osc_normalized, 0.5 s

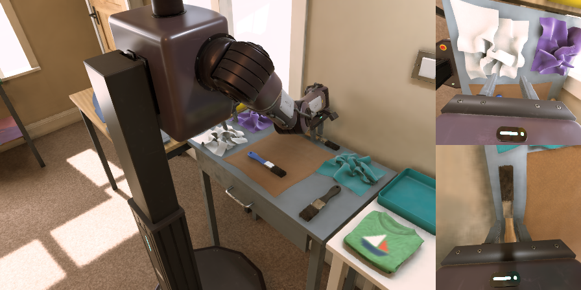R 622 -34 825, 17 0 -98, -98 0 -17, 34. L 362 209 897, 21 0 -98, 98 -1 21, 50. Base. Camera -316 -679 1613, 45 67 -59, 78 -62 -10

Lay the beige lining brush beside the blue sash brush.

[0.006, -0.008, -0.052, -0.002, 0.005, -0.015, 0.20, 0.000, 0.000, 0.000, 0.000, 0.000, 0.000, 0.09, 0.000, 0.000, 0.000]
